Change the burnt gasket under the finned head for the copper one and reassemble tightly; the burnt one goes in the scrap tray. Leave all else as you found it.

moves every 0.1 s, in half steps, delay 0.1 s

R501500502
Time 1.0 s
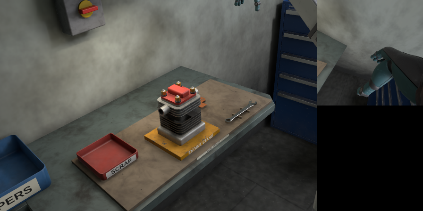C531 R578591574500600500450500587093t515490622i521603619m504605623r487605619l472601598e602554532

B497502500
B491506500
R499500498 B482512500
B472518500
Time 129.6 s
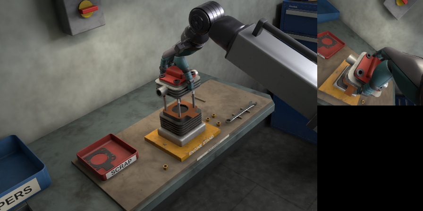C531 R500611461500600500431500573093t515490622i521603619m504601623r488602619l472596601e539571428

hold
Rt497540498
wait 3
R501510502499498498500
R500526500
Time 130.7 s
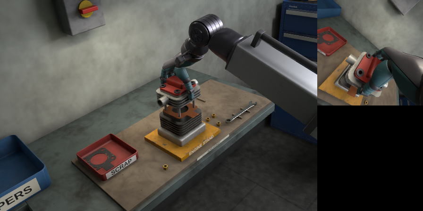C531 R500620461501600499431501572093t515491622i521603619m504601623r488602619l472596601e539578428

R501502502
R501502502
R503504500
R503504500
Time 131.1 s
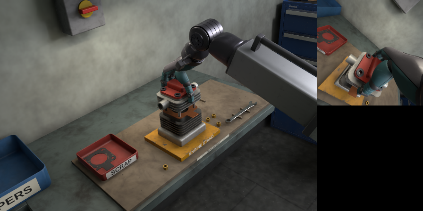C531 R499622461501600499431501572093t515491622i521603619m504601623r488602619l472596601e539580428

R503508500
R503510500
R501508502t496539498i500478504r501490502
R501506502
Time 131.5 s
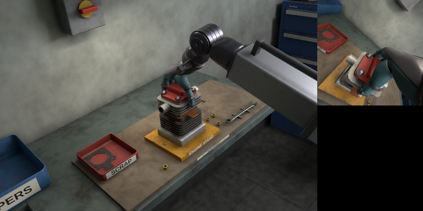C531 R500626461501600499431501572093t515491622i521603619m504601623r488602619l472596601e539583428

R503502500
R503506500t496529501i500483504m500487501r500492502
Rt499510502i500495502m500496501r500497501
Rt501500500i499500500m500501500r500501500
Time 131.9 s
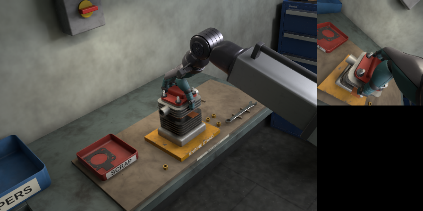C531 R500628461500600499431501572093t515490622i522603619m504601623r488602619l472596601e539586428

Rt500499500i500500499l500501499
Rt500500499i500501499m500501500l500502499
Ri500502499m500501500r500501500
Rt500498498i500506497m500503499r500500501l500504498
Rt502494496i500509494m500508496r500508497l500508495
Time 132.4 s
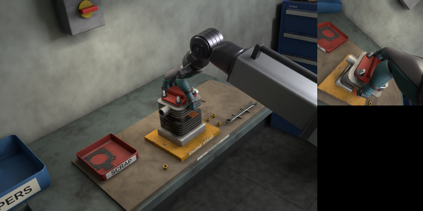C531 R500628461501600499431501572093t515488621i521607618m504604623r488605619l471598600e539586428

Rt501491495i500507494m500511494r500513493l501508495
Rt497495497i500502497r500511494l500509494
Rt499498499i500499499r500505497
Rr499500500l500504497
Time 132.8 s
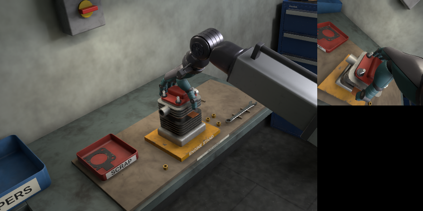C531 R500628460501600499431501572093t514480617i521614613m504615617r488617613l472608594e539586428

Rr500499500l500502498
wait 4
R500500503
hold
hold
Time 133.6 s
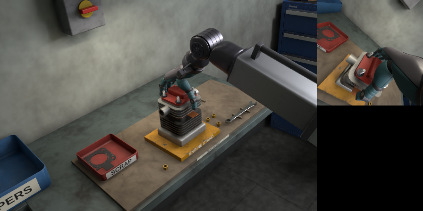C531 R500628461501600499431501572093t515480617i521613613m504615617r488616613l472611592e539586428

hold
R501474502
R501446502
R501426502
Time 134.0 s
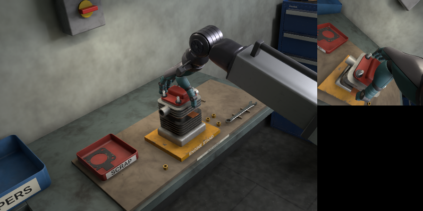C531 R499626461501600499431501572093t515480617i521613613m504615617r488616613l472611592e539584428

R503424503
R503450503
R501484502
hold
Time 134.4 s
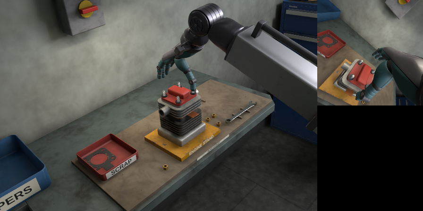C531 R500612461501600499431501572093t515480617i521613613m504615617r488616613l472611592e538572429

hold
hold
Rt500501500i499499501m500494502r500498501
Rt500503502i497496503m499469503r499481506l500494504
Rt501506504i496492505m500443493r500446501l502468512
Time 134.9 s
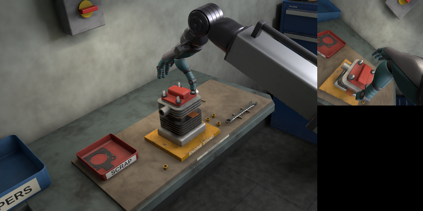C531 R499612460501600499431501572093t515481617i521613613m504614617r488616613l472611592e538572428

Rt501508505i495491505m502433473r502426478l506439502
Rt502507504r504439463l509433481
Rr503468468l508455473
Rt499502500m501494492l505481478
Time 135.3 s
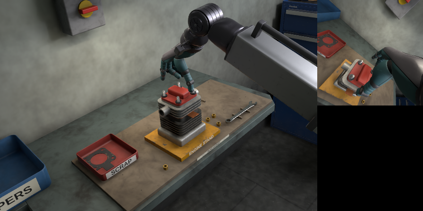C531 R499612460501600499431501572069t517489622i515604618m506542596r490537592l478544591e538572428

Rm500496493r500498497l503494487
R505498506t498502500i500499501m500497494r500498494l502497492
R525490520t499505500i500496501
R547488539501500502500t500508500i500493502
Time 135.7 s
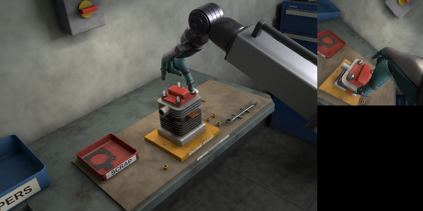C531 R500612461501600499431501572064t515491622i515603619m506537588r491532581l482532572e538572429

R567506553t500510500i500491503
R576530561501500502500t500511500
R571556558t500511500i500493502
R560576548501500502500t500511500i500493501
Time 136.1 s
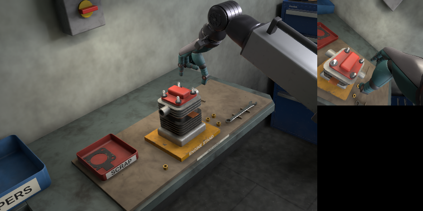C531 R512614471500600500431500572049t515501622i515594621m506536587r491531579l482532570e550574437

R547592539t500509500i500491501
R536600530503502500500t500507500i500490501
R525606520t500505500i500491501
R516604512501500502500t500504500i500490500
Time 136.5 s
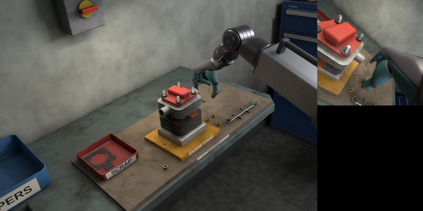C531 R523635480499600501431498572031t515513622i516583623m506536587r491531579l482532570e560590443

R509590508501500502500t500504500i500490500
R504568505t500505500
R501538502t500507500i499495500
R501514502t500507500i499495500
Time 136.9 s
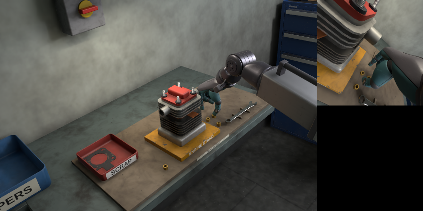C531 R525652481498600502431497572022t515518622i516573623m506536587r491531579l482532570e562607443

Rt500507500
Rt500504500
Rt500502499i501496500
Rt500508498i501491499m500499498r501499497l501500498
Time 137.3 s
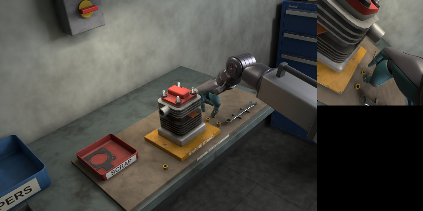C531 R525654481498600502431497573011t515526622i515568623m506536587r491531579l482532570e562609443

Rt500502500i500501500m501500500r500500499l500500501
Ri500503500
R500504500m500501501
R500522500501498502500
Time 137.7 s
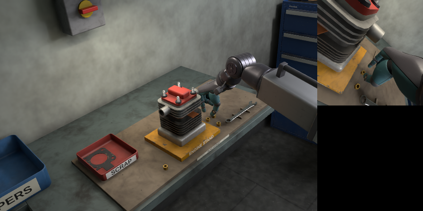C531 R525654481498600502431497573008t515529622i515566623m507536586r491531578l482532570e562609443

R500538500t500499500l501501500
R500534500
R500520500
R501510502
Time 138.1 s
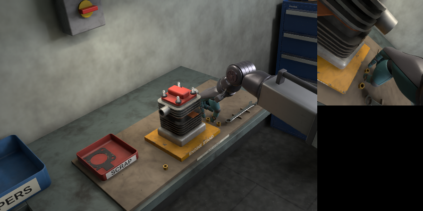C531 R525660481498600502431497572009t515528622i516567623m506537587r491532579l482532570e563614442

hold
Rt500502500i500503500
Rt500505500i500499500
Ri499500500
R500502503
Rt500506499i500499500
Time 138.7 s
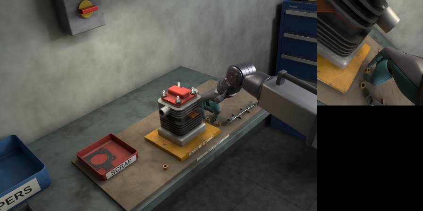C531 R525660481498600502431497572008t515529622i515567623m506537587r491532579l482532570e563615442

hold
Rt500506499
Rt500505500i500499500
Ri500499500
Rt500505500i500499500
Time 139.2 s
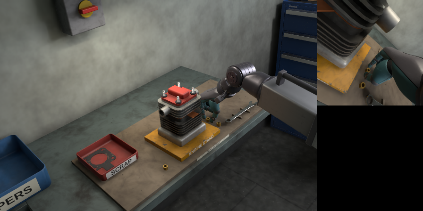C531 R525660481498600502431497572004t515533622i515566623m506537587r491532579l482532570e563615442

Rt500506499i500498500
Rt500507499
Ri500498500
Rt500506499i501496499
Rt500506499i501495499
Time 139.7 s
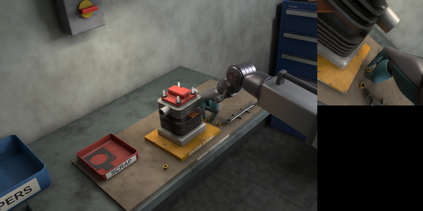C531 R525660481498600502431497572000t515536623i515565623m506537587r491532579l482532570e563615442

Rt500502499i500502500
Rt500506497i500498500m500499499r500499498
Rt501510496i501493499m500498496r501499496l501499497
Rt501512495i501488498
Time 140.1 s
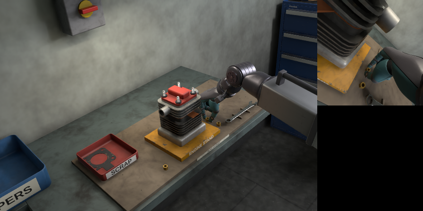C531 R525660481498600502431497572000t515537623i516564622m506537587r491532579l482532570e563615442

Rm500498496r500499496l502499496
Rt501513495i501489497m500498496r500499496l502500496
Rm500498496r500499496l502500496
Rm501499496r500499496l501499496
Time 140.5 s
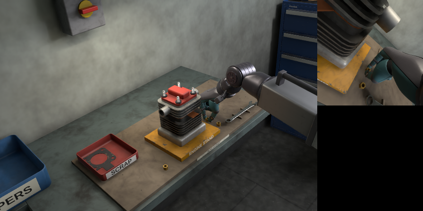C531 R525661481498600502431497572000t515539622i516562622m506535582r492530574l483531565e563615442

R500496503t501512496m501499496r500499496l500499496
R500472503t501511496i501491498m500499496r500499496l500499496
R500444500t501510497m500499496r500499496
R499420498i501492498m500499496r500499496l500500498
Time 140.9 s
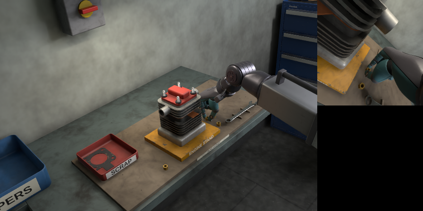C531 R525658481497600503431496572000t515539622i516562622m507534578r492529570l483530560e563613443

R496406498t500508497m500499496r500500496
R490400495m500499496l500501499
R486402493i501492498m500499496r500500497
R478404490t501508497i501493499m500500497r500501497
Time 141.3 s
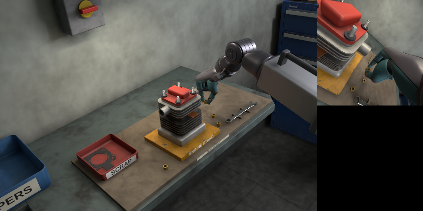C531 R524639480498600503431496572000t515539622i516563622m507533574r492529566l483530558e561597442

R471406485
R459414477
R448422471i501492498m500500501l501500502
R435442464
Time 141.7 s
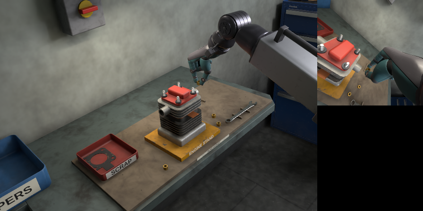C531 R517619476498600503431496572000t515539622i516563622m507533571r492529564l483531557e555579440

R424462458500502500500
R417484453t501507498r499500499
R418504454
R433516463
